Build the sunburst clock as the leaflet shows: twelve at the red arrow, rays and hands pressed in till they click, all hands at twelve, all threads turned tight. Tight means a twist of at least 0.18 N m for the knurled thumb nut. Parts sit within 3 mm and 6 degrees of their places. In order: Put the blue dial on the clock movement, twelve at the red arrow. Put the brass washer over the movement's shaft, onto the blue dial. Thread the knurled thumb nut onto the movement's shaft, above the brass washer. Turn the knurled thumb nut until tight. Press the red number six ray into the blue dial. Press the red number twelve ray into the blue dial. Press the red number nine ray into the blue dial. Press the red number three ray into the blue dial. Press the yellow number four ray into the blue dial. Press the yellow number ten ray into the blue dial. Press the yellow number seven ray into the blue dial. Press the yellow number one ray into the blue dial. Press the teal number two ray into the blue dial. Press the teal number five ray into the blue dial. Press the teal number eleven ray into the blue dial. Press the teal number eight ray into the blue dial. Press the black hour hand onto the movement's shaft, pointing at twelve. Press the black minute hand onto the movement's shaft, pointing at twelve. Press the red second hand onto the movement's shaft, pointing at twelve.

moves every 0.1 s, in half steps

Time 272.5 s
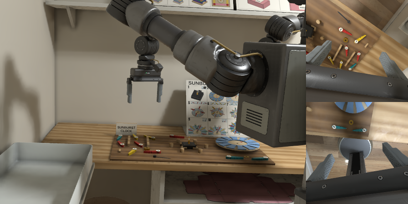C511 R611558590500600500593500536110e665474616 L494563587500600500407500464110e479477529

hold
B501500495
B502500481
R502500500 L502500502 B503500463
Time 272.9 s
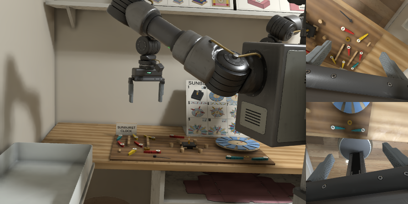C511 R614558590500600500594500533110e668474615 L497563591500600500406500467110e479477532

B505500448
B506500438
L506500503 B507500434
R502500500 L502500500 B506500436
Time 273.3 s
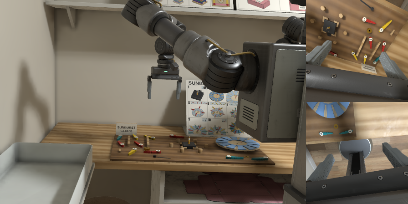C511 R632559593500600500599500516110e687474608 L517563614500600500401500484110e487478558

B506500446
B504500459
B502500477
R496498499 L496500497
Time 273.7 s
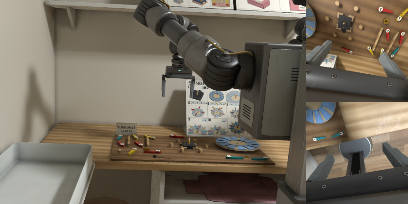C511 R642559592500600500600500506110e701474600 L530563625500600500400500495110e496477575

R494498497 L493500495
hold
hold
hold
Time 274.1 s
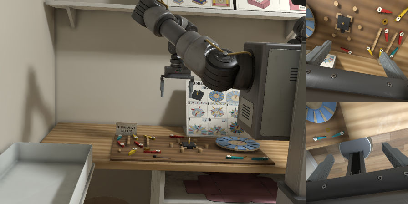C511 R641558592500600500600500506110e700474600 L528563625500600500400500494110e495478575

hold
R500500500
hold
hold
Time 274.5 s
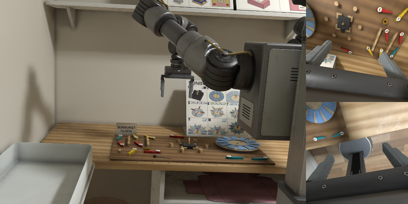C511 R641558592500600500600500506110e700474600 L528563625500600500400500494110e495478575

hold
L516504499500510500460
L535510496500522500460
L564522491500542500460
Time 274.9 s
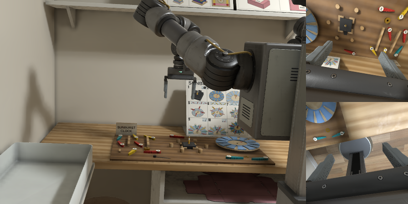C511 R641558592500600500600500506110e700474600 L533564624500600500400500505099e497478576

L591530487500558500462
L610536486500570500500e563502545
L622540485498578500500e576502552
L622540485498578500500e583506551
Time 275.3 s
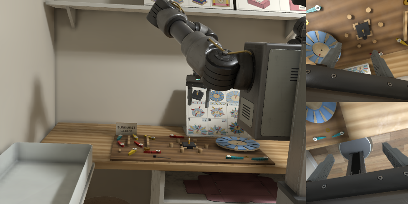C511 R641558592500600500600500506110e700474600 L556572621499600499415500553068e508478585

L622540485498580498500e589510550
L620542484498580498500e595514547
L620540484500578498500e600516542
L620540484500578498500e605520536
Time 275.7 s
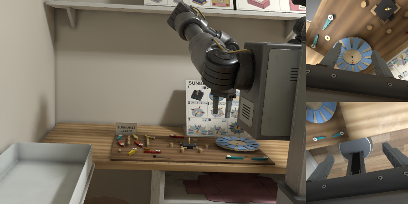C511 R641559592500600500600500506110e700474600 L580581618500600499457501590068e528481595

L618542484500578498500e608522531
L604550485498570498500e599528525
L583556488498556498500
L550552494500532498500
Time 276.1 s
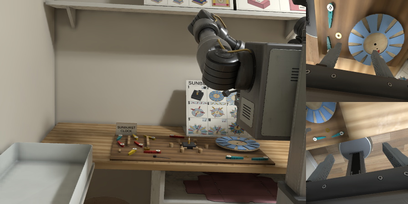C511 R641558592500600500600500506110e700474600 L600591615499600498501502600068e549487600

L523540498
L504524499
hold
L500500500500500500500
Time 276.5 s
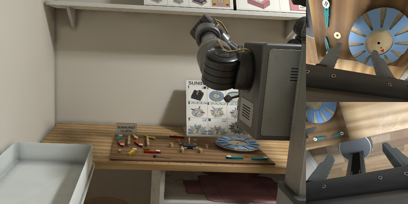C511 R641558592500600500600500506110e700474600 L602595615500600498503502600068e552491602

hold
hold
hold
hold
L498510500
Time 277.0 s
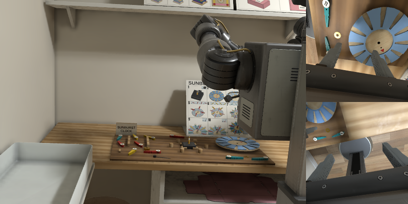C511 R641558592500600500600500506110e700474600 L602595615500600498503502600068e552491602

L498522500
L496544501502500500500
L494562501
L494564499
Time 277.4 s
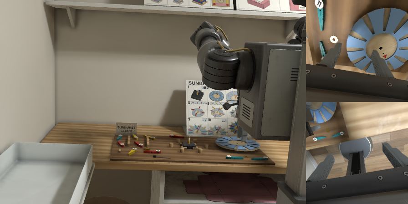C511 R641558592500600500600500506110e700474600 L601605615500600499503501600068e553497604

L498556500e507538509
L500540500
L500528498
L498514500
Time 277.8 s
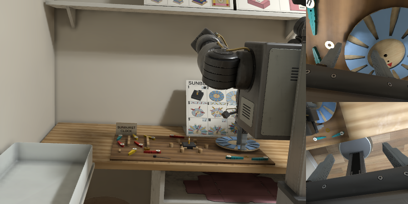C511 R641558592500600500600500506110e700474600 L601613615500600499503501600068e554504605

L500506500
hold
L500500500500500498479
hold
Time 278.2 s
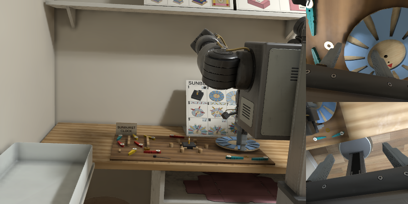C511 R641558592500600500600500506110e700474600 L601614615500600499503501600064e554505605

L500500500500500500500
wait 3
L500500500500500500492
hold
hold
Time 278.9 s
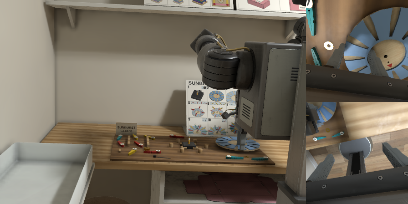C511 R641558592500600500600500506110e700474600 L601614615500600499503501600052e554505605

R510500502500504500500 L500486500
R521500506500508500500e523488486 L498472500
R545500510500516500500e544474471 L494448499
R564498515500522500500e561470462 L487434496500496500500
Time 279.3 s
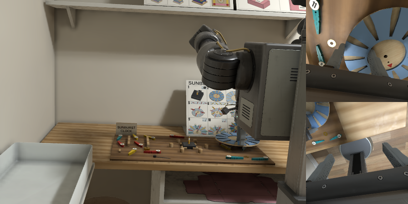C511 R647559594500600500600500498110e705472597 L600606615500600499503501600052e552501604

R586498519500530500500e584486462 L467442490502482500500
R599500523500536500500e596506462 L447464487502464500500
R607500529500538500500e600508452 L432484484500454500500
R605500528500538500500e591502445 L423496487498454500500
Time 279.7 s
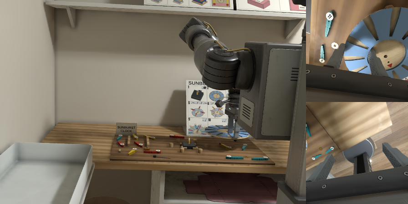C511 R667559599499600500596501473110e723471589 L589600613500600499478501597052e541494602

R591498524500534498500e573506452 L421500486500454500500
R576498517500528498500e559512464 L419500488502454502500
R555500511500520498500e539506472 L419498490500454502500
R535500508500512498500e521498481 L417500496500454500500
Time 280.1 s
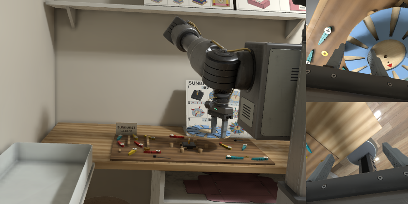C511 R682559602500600500590500456110e736473580 L572600610500600499447501585052e525494599

R513500504e506496491 L421500497500456500500
Re500496498 L427500498502462500500
R498500500500500500500 L447498499502472500500
L468498499500482502500
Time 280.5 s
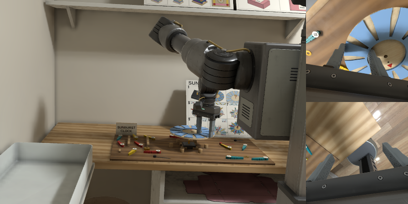C511 R682558603500600500589500455110e737472579 L559600610501600500428500570052e512495594

L486500500500492502500
hold
hold
hold
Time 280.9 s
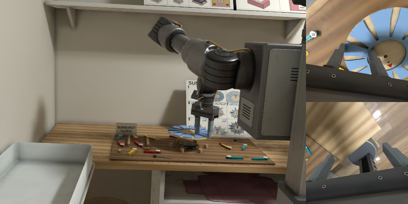C511 R682559603500600500589500455110e737473579 L558600610500600500427500568052e511495593

hold
hold
hold
L500510500
L498520498
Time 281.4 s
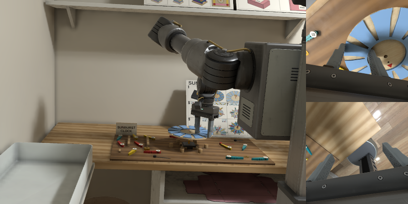C511 R682559603500600500589500455110e737473579 L558601610500600500427500568052e511496594

L498526498e489532504
L498524500e489536504
L498516500500498500500
hold
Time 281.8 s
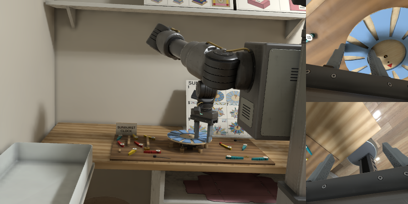C511 R682558603500600500589500455110e737473579 L558606610500600500427500568052e509502594

hold
hold
hold
hold
L500506502
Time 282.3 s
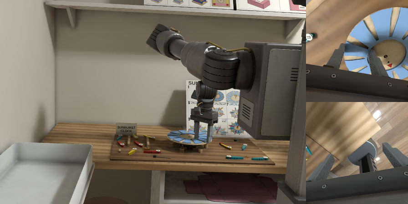C511 R682559603500600500589500455110e737473579 L558606610500600500426500568052e509502594

L499512504
L500514502
L500512500
hold
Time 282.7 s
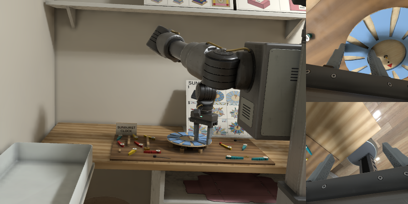C511 R682559603500600500589500455110e737473579 L558608610500600500426500568052e509504595

hold
hold
L500508500
L500516500
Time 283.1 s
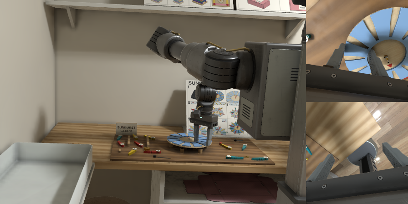C511 R682559603500600500589500455110e737473579 L558610610500600500426500568052e509505595

L498520500
L498516500
L500510500
hold
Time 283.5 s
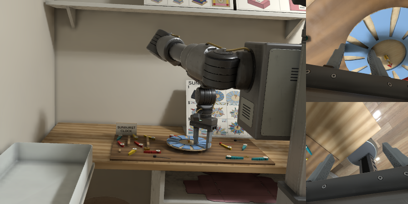C511 R682558602500600500589500455110e737473579 L558612610500600500426500568052e510507596

hold
hold
L500502500500500500512
hold
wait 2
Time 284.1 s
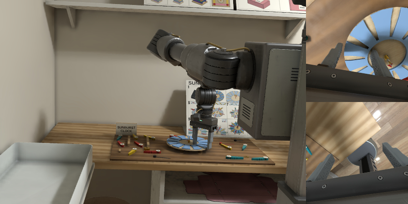C511 R682559602500600500589500455110e737473579 L558612610500600500426500568064e510507596

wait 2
L500484500
L509466497498502500469
L544462489500506498500e531466507
L583472480500512500500e567478526
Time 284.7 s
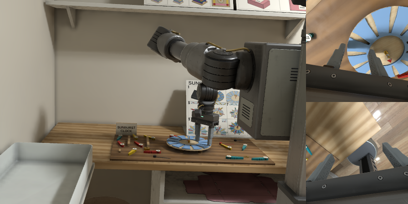C511 R682559603500600500589500455110e737473579 L561607610501600500428501569045e512503596

L610484472500516500500e595488535
L621494470500518500500
L621500470500516500500
L621502470500516500500
